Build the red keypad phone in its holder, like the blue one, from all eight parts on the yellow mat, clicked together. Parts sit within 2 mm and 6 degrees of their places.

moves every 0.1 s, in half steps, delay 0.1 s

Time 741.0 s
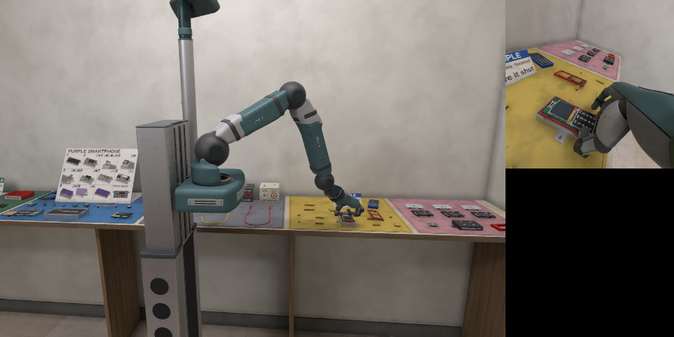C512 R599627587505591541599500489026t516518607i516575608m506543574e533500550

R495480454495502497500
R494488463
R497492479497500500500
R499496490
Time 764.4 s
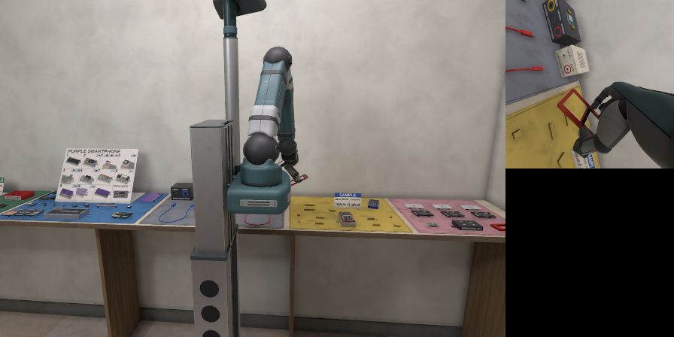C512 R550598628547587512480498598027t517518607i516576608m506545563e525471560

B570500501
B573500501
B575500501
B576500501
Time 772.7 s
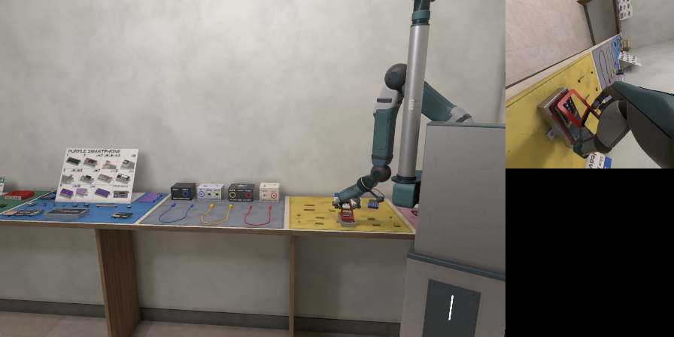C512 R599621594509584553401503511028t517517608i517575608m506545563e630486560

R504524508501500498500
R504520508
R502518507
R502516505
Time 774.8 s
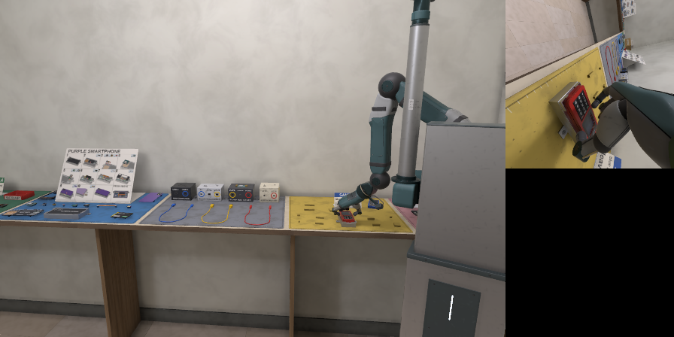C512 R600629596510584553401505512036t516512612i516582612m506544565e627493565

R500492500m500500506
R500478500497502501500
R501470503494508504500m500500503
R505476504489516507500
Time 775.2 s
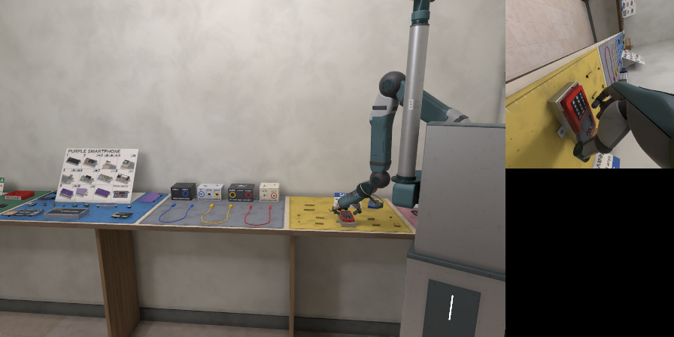C512 R600628597510584553401505512035t516512611i515582612m506543572e628492564

R506486507484522509500
R506492507479526510500
R506494507479528511500
R506494507479530511500
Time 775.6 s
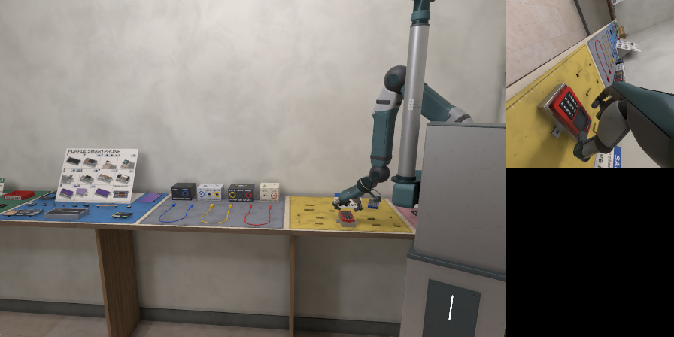C512 R601624597512590542403501526035t516512611i515582612m506543574e631487563

R506494507481530512500
R508494507481530512500
R509494505481530512500
R508494507481530512500
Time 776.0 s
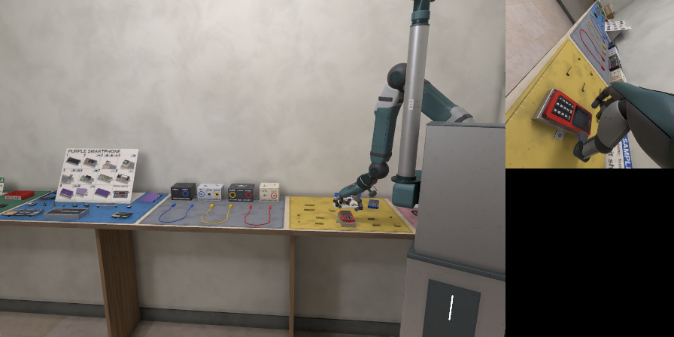C512 R602623598511596526411498546035t516512611i515582612m506543574e634485563

R506496507481530510500
R506496507483528511500
R507496505486524510500
R508496503488520509500
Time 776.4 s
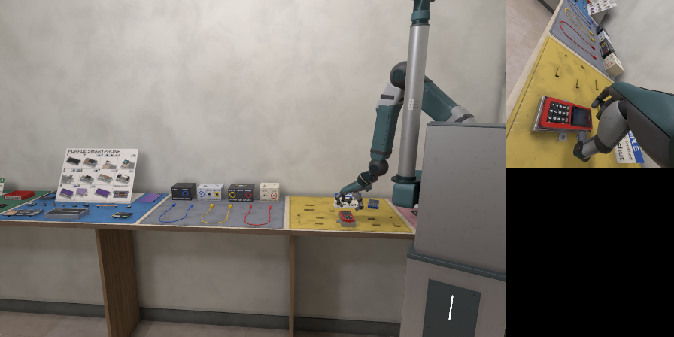C512 R603622598507599511423498563035t516512611i515582612m506543574e636484563

R505496504490516505500
R503498503492512504500
hold
R502500501499502502500
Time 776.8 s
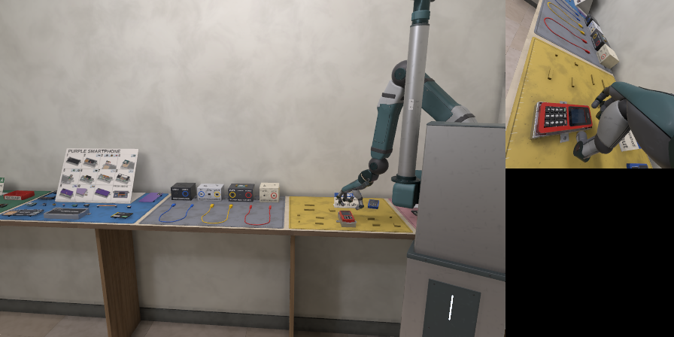C512 R604622599503600503431500573035t516512611i515582612m506543574e638483563

hold
hold
R503500499500500500500
hold
R500500500
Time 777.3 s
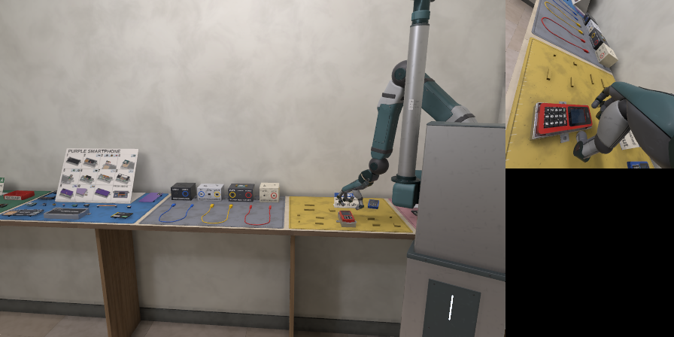C512 R604622599503600503432500573035t516512611i515582612m506543574e638483564

hold
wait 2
R499502497t501511495i502488495
R497504497t501512495
R494506493497500501500
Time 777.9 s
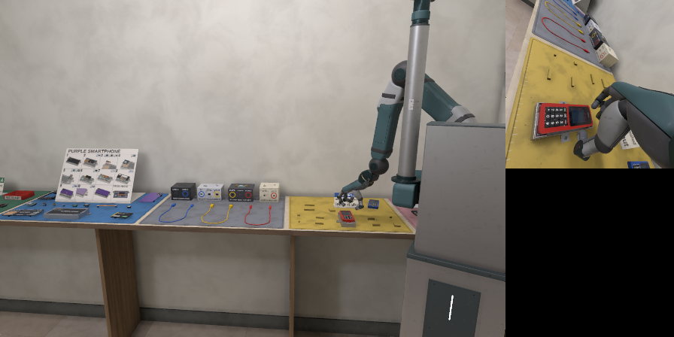C512 R604622598502600502432500573027t516517609i516575610m506543574e638483564

R494508493t501510498i501490499
R494508493i501488501
R494508493499500502500
R492508493t501506500i501495500
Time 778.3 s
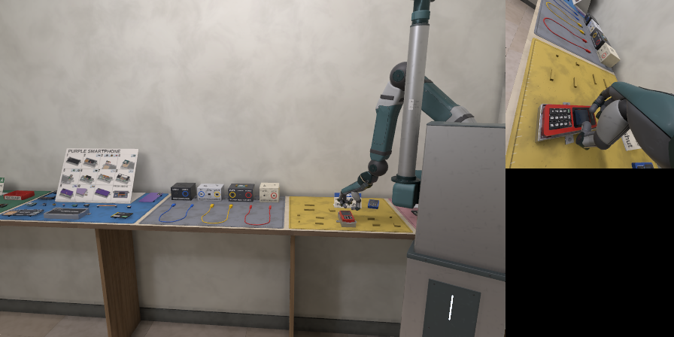C512 R603624597502600501432500573009t517529606i518562608m506543574e636485564

R493508491499500502500t500506500i500497499
R494508493t500501500i501496498
R496506494t500504496i502489494m500500498
R496506494499500502500t500501500i500500501m500500501
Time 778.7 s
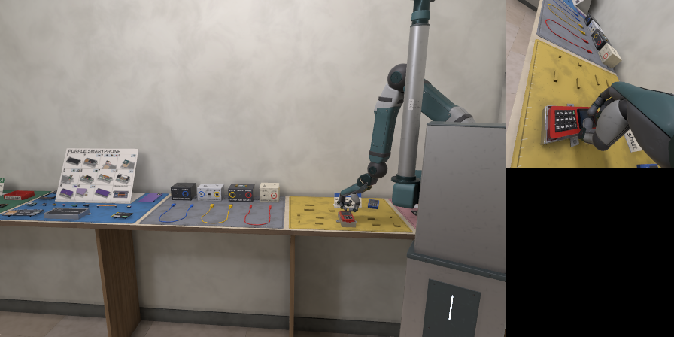C512 R601625596501600501432500573002t517534606i519557607m506543574e635486564

R496506494t501502499i500499500m500500501
R496506494t500501502i499506503
R495504496498500499500
R497502497
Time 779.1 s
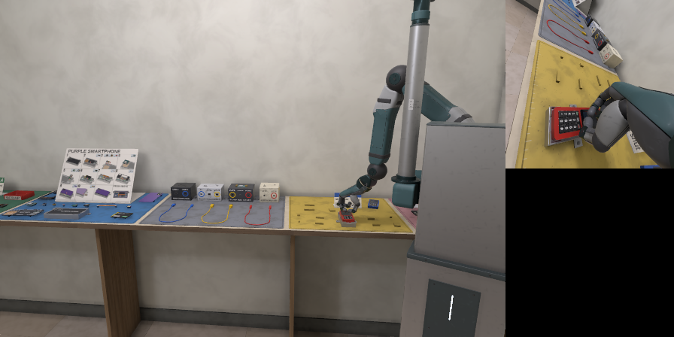C512 R600626595500600501432500573000t518536605i519555607m506543574e633487565

R497502497
hold
hold
hold
R500504500t500505500i500495500
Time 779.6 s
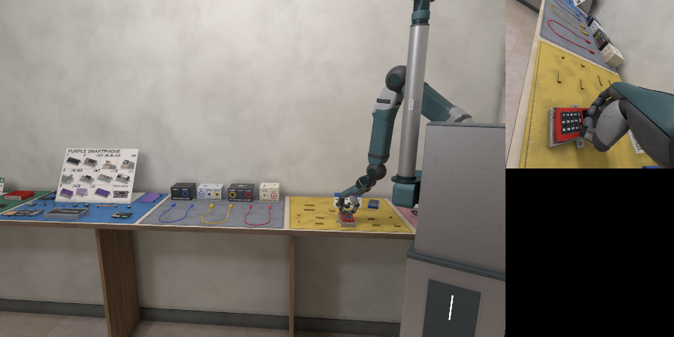C512 R600627594500600500432500573000t518536606i519558608m506543574e633488564

R500508500
R500510500
R500510500t500503500i500496500
R502510501t501501498i501497498
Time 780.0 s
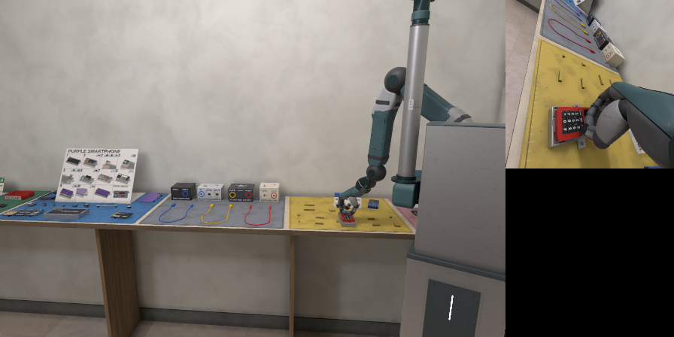C512 R600629595500600500432500573000t518541606i519554608m506543574e632489565

R502508501t501510493i502489493m500500497
R501506498t502514491i503486491
R501506498t501509495i501491495m500500497
R501508498t501505498i500496499m500500497
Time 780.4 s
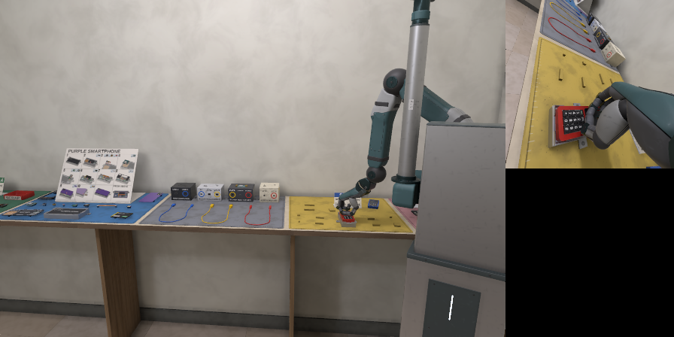C512 R600630595500600500432500573000t518542605i520551606m506543572e632490566

R503512499500500500500t501500500i499500501m500500497
R503516499t501509494i500492495m500500497
R504522499t503518487i503484488m500500497
R504528499t504524483i504479484m500500497
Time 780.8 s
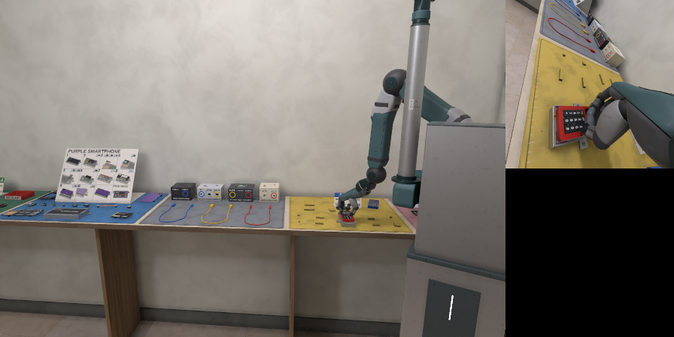C512 R600630595499600500432499573000t518541604i521551606m506544568e631491566

R504532499m500500497
R504538501m500500497
R506544502t505523484
R506544502499500497500m500501498
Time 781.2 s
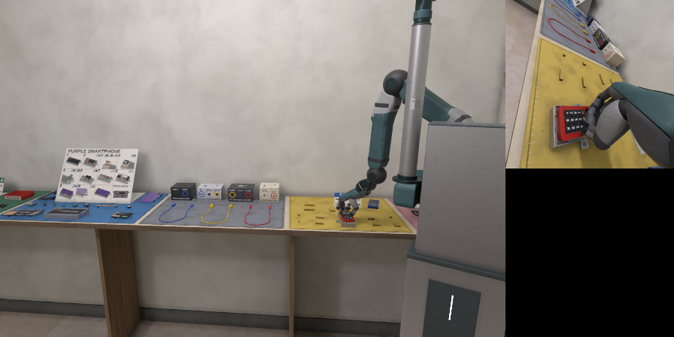C512 R599630595499600501432499573000t517542604i520551605m507544565e631491567

hold
Ri504479486m500501499
hold
R508536503
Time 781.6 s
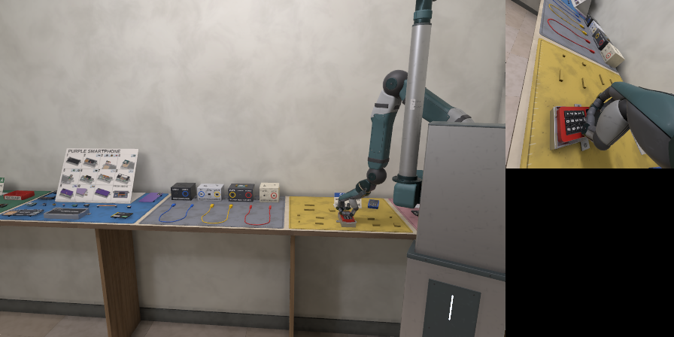C512 R599631595498600501432498574000t517541603i520551605m506545563e630492567

R508526501
R506508502
R509488503
R522472516504500495500t505523483i505479484
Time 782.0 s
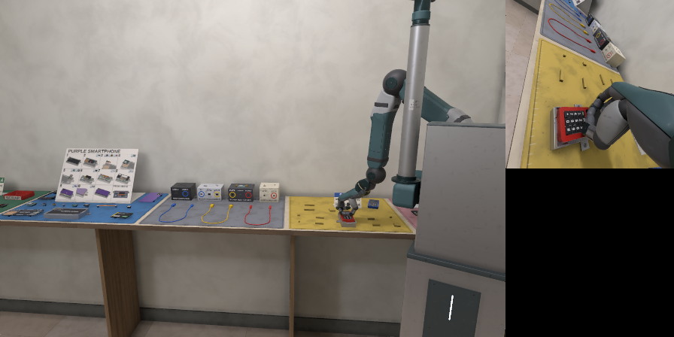C512 R599630594499600500432499573000t517542604i520551606m506545563e631491566

R531458531507500494500t505524481i505478482
R531464531t505525480i505478481
R517484517501500496500t505524482i505479482
R507498505t504521485i504481485
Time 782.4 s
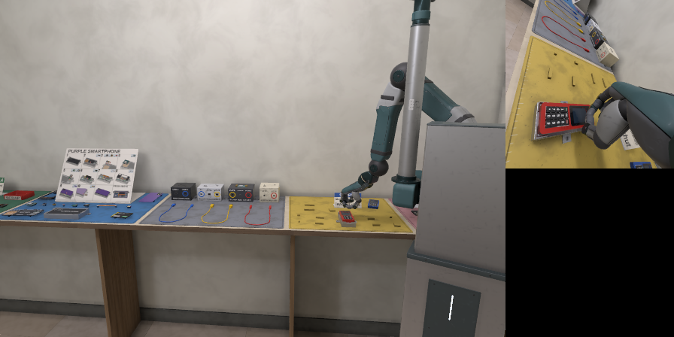C512 R604623599502600503432500574000t517542606i520551607m507545563e637485565

Rt504517488i504484488m500501499
R500500500t503513491i503488491m500501497
R500500500t503510492i503491493
Rt502509493i502493494
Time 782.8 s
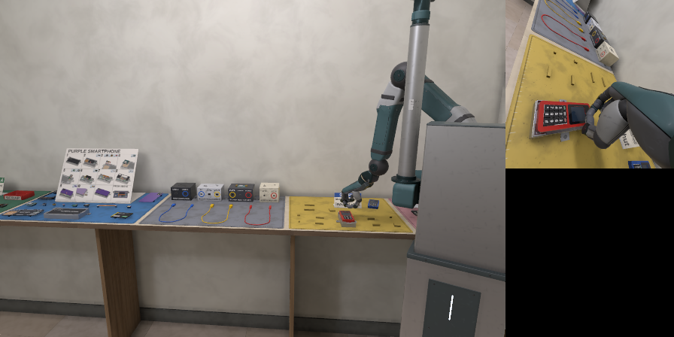C512 R604623599503600502432500573000t516542606i519551608m507546561e637484565

Rt502506495i502495496m500501498
R507496505501500498500t501502498i501499499m500501498
R517490512t501499499i501501500m500500501
R519488518503500497500t500499499i499502500m500498504
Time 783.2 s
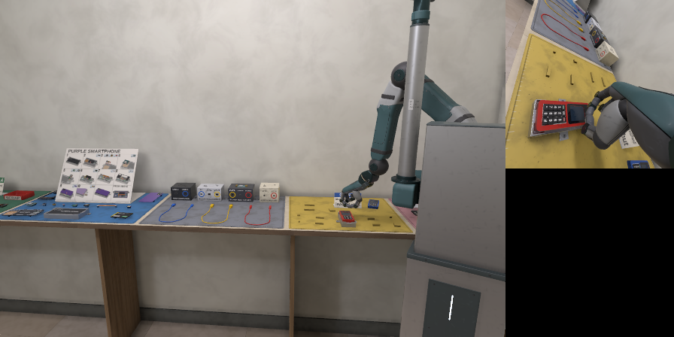C512 R605623600504600503432501573000t517542605i521551607m507546559e638484565

R520488516503500497500m500498506
R514492509t500501499i500499499m500498506
Rt502511493i502490493m500499505
R501500503t504520485i504482485m500500502
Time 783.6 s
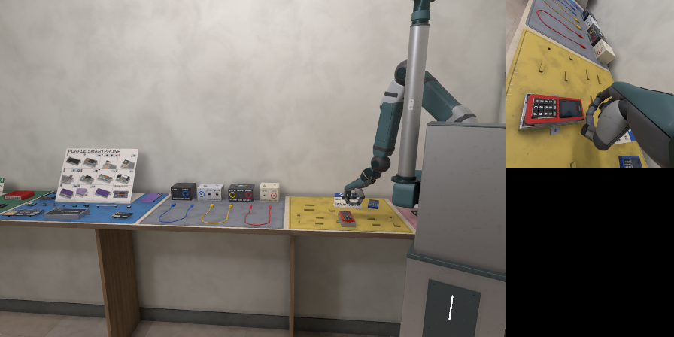C512 R608621603506600504432501574000t517540605i520553607m507544565e641482565

Rt504520485m500501498
Rt503516488i504486490m500500497
Rt503512492i504490493m500500497
Rt502508495i502493496m500500497
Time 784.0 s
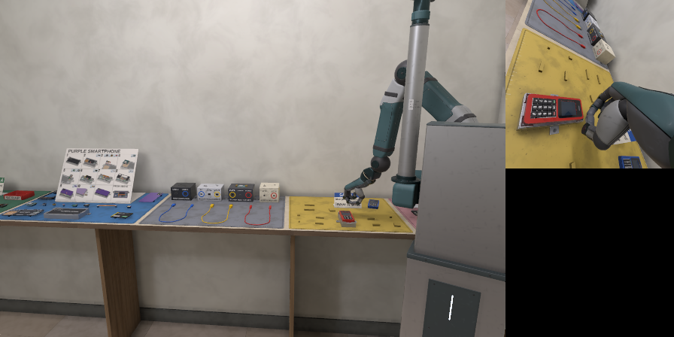C512 R609621603506600504432501574000t517542604i519552606m507544564e641482565

Rt501503498i502497499
Rt500499500i501501501m500501497
Rt500498500i501503501m500501499
Rt500498500m500500502
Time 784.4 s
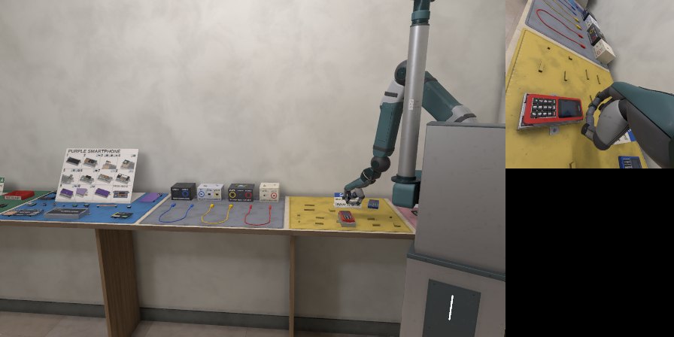C512 R609621603506600504432501574000t517541605i521552606m507545561e641482565

R494504493499500502500t500500499i500501500m500499505
R486510486497500503500t502511493i502489493m500499505
R477516477496500505500t504521486i504481486
R470520470496500505500t500498503i500502503m500500509
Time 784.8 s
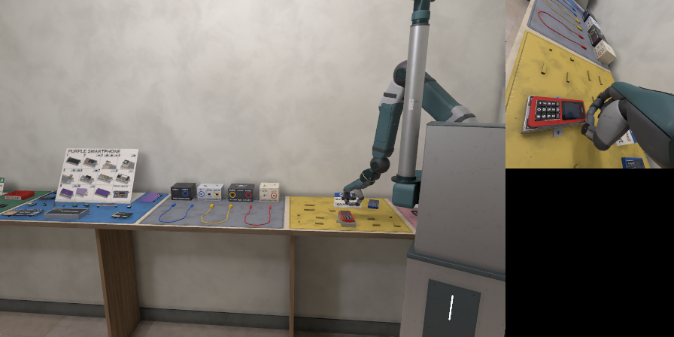C512 R607622601504600503432501574000t517542603i519552605m507544566e640483565

R470522470496498505500t500497503
R474522473496500505500t500494502i500505502
R482522480t500498499i500501499m499500500
R490522488499500504500t502510492i502490492m500500497
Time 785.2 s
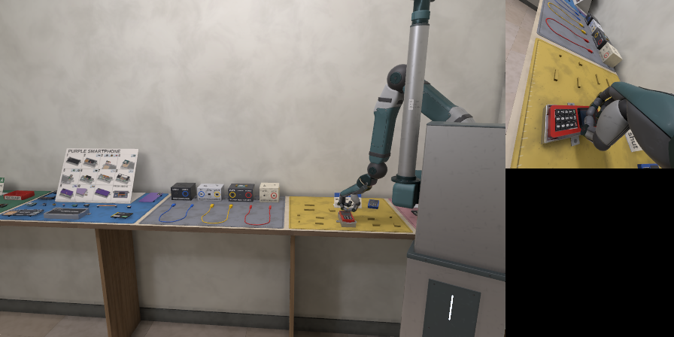C512 R601626596501600500432500573000t517538606i520555608m507544574e634487565

R494520493t504521485i505481485
R497516497t504522484i505481484m500500497
R498512499t503518488i504484488m500500497
R500510500t500494503i500505503m499500500
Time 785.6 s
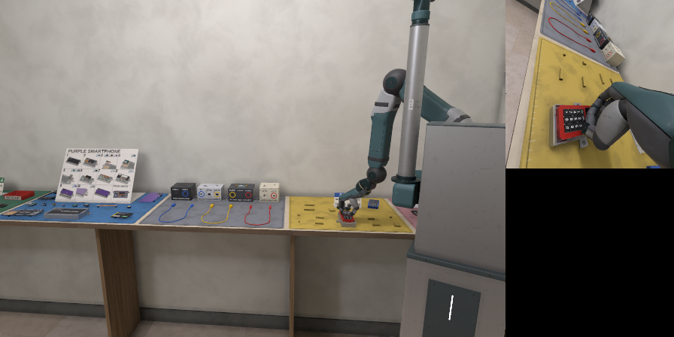C512 R600630594500600500432500573000t518542603i519552605m506544570e631490566

R503512499t500498503i500502503m500500505
R503518499t500494503i500506503m500500505
R502524501t500496502i500504502m500500501
R504530501m500500497
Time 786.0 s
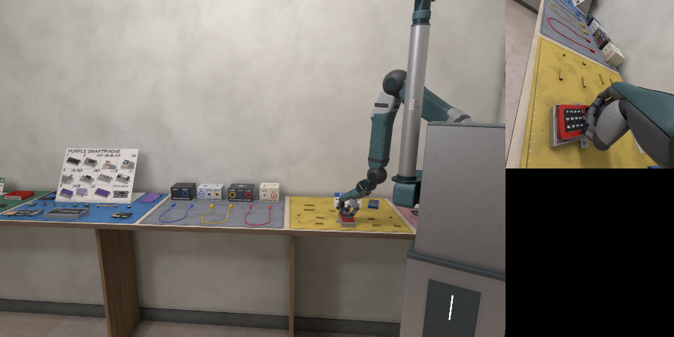C512 R600630595499600501432499574000t518541603i520552605m506543573e631491567

R504534501
R504538499t500498504i499503504m500500497
R504540499t501508499i501494499
R504540499498498495500t503517493i503486493m500500497
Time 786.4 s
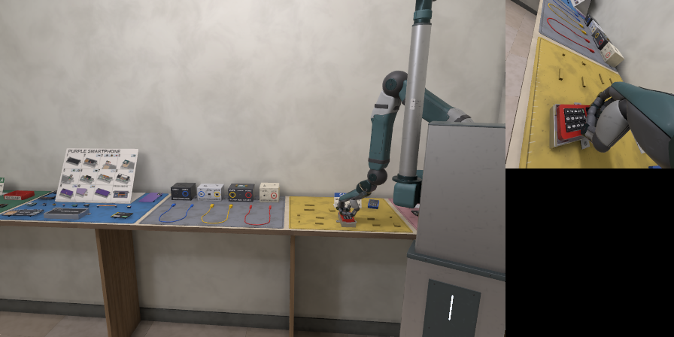C512 R600631595498600501433498574000t518540600i520552602m506544570e630492567

Rt504521490i503482490m500500497
Rm500500497
R509532503m500500497
R509524503m500500497
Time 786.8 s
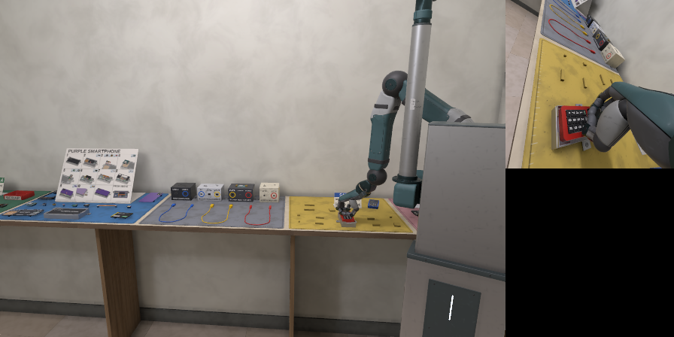C512 R599631594498600501432497573000t516541600i520552603m506544566e630492567

R509510503
R509492505t505521489i504481489m500501498
R516474514500500494500t505521487i504481487
R528460527502500494500t506522485i505480485m500501499
